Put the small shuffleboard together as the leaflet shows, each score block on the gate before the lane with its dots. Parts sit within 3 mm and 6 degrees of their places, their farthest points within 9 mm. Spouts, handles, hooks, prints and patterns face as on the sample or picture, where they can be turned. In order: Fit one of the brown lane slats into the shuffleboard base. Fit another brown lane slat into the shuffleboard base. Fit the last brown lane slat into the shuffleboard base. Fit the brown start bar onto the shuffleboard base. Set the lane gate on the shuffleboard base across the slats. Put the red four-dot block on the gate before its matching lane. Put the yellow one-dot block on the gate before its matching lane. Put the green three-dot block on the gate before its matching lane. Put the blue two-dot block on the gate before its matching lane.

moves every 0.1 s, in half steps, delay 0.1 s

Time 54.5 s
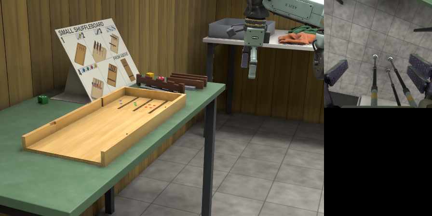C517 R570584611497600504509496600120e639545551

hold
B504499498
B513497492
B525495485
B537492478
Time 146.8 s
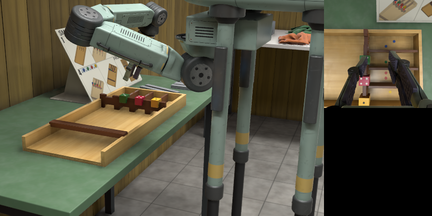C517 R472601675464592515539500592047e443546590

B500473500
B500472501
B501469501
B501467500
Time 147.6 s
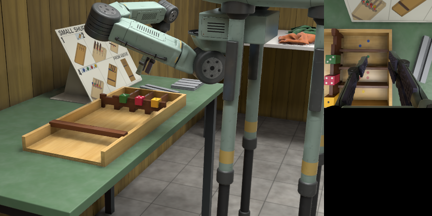C517 R483601700464592515539500592047e454546614

B501459500
B501457500
B500457500
B500456501
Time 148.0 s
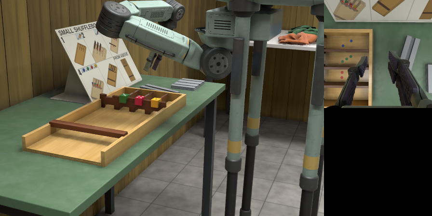C517 R490601717464592515539500592047e461546630

B501455501
B501456500
B501455500
B500454500
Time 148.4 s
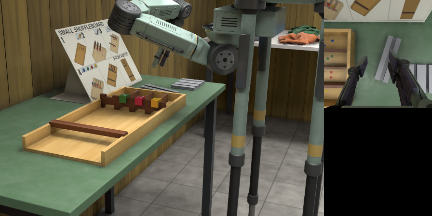C517 R498601736464592515539500592047e470546652

B500454500
B501454500
B501453501
B501453501
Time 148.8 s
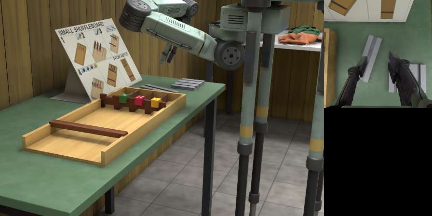C517 R506601755464592515539500592047e478546670

B500454500
B500456500
B501457500
B501457500
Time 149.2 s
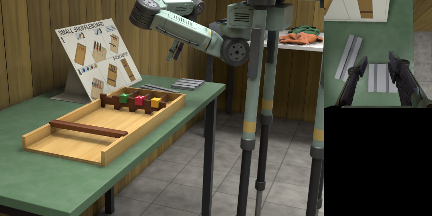C517 R513601770464592515539500592047e484546684

B501458500
B500458500
B500460500
B500461500
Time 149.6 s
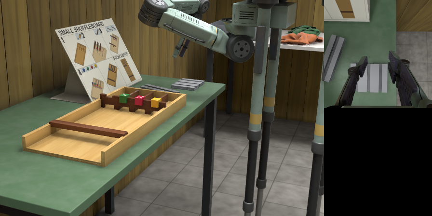C517 R520601787464592515539500592047e491546701

B501463501
B501465501
B501467500
B500468500
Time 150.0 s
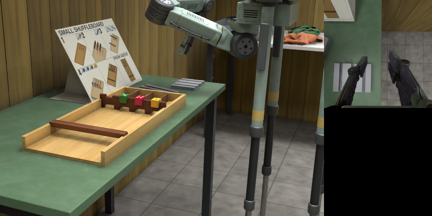C517 R526601802464592515538500592047e498546715

B500470500
B500472500
B500474500
B500477500
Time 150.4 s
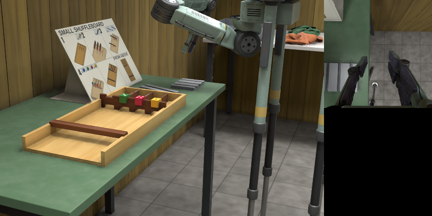C517 R532601813464592515538500592047e503546728

B501479500
B501481500
B500484500
B500487500
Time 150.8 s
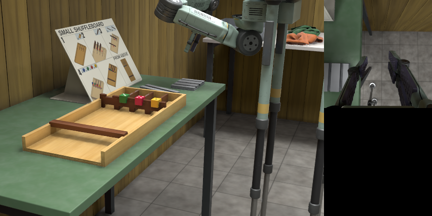C517 R535601822464592515538500592047e507546736

B500489500
B500491500
B500494500
B500496500
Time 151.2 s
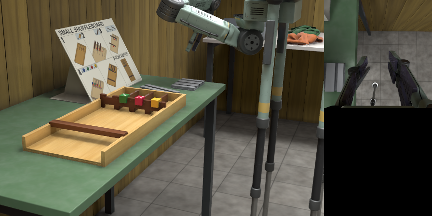C517 R537601826464592515538500592047e509546741

hold
hold
hold
R490500501500496500500
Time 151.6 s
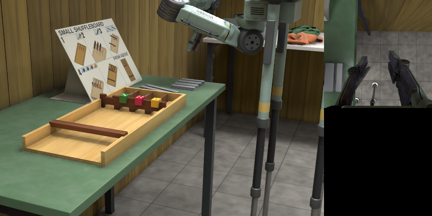C517 R537601826464592515538500592047e509546742

R476502504501488498500
R456502506504478498500
R439504507504470498500
R428504509506466499500
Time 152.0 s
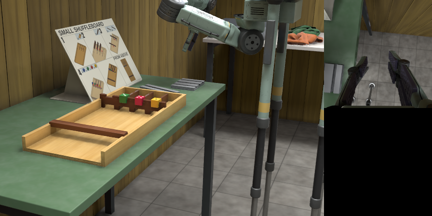C517 R528602827463592511524498597047e509546740

R425504510506464499500
R423504510507462497500
R423504510506462499500
R423504510507462500500
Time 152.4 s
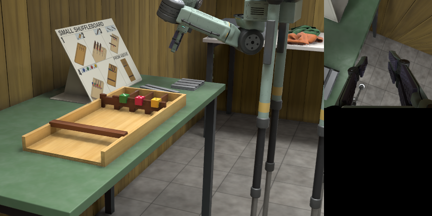C517 R514603829463593505500494600047e509547740

R427502511507462500500
R425502510507462500500e495510516
R423504510506462501500e493514519
R425506510506464501500
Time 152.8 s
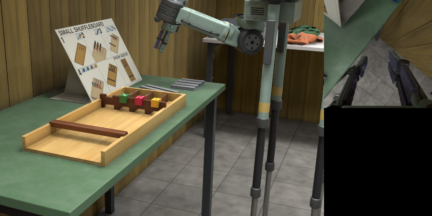C517 R495603832464593498468490594047e508549743

R425504510506462501500
R425504510505462503500
R424504512507462504500
R425504510507464504500
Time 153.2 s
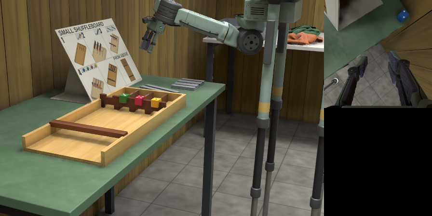C517 R479604835464593492443485581047e507551750

R424504509507464504500
R424506512507464504500
R424508512505462503500
R426508513504462505500
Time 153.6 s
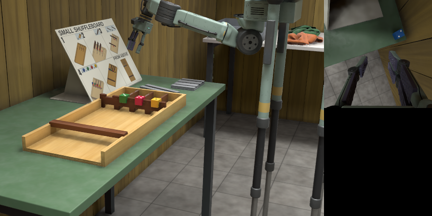C517 R464606836466593486425482564047e506553756

R424508512506462506500
R424512512506464506500
R427514511505466508500
R436516512503468507500
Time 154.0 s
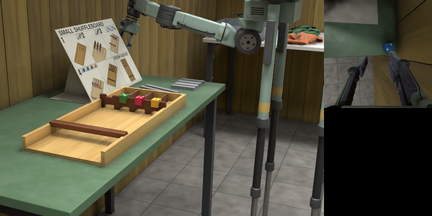C517 R448608839468593480411478539047e507557769

R447518509503474507500
R464520505502484504500
R479518503501490503500
hold
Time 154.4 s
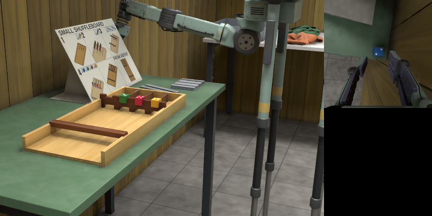C517 R438612840470592476406475523047e510562782

R499502502
hold
hold
R495516497
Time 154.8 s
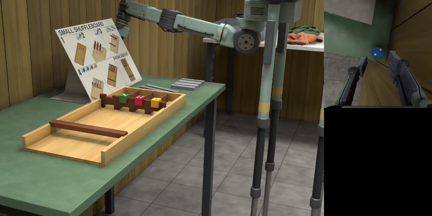C517 R437613840469592475406474522047e510563783

R488534493
R484552488
R482558487502502501500
R485554486
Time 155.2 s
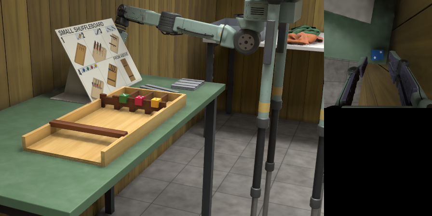C517 R434623838469592476406474522047e509568782

R489540488
R493526493
R495516497
R505506496499500497500
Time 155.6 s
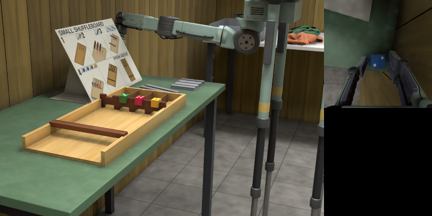C517 R432629837468592476406474523047e508570780

R513502494498500492500
R524502489497500486500
R534504484496500481500
R539504479495500478500
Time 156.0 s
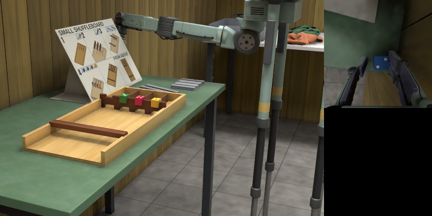C517 R436630835475594475405481523047e508571780

R539502479495500478500
R534500484496500481500
R529498488496500483460
R517500492496500491460
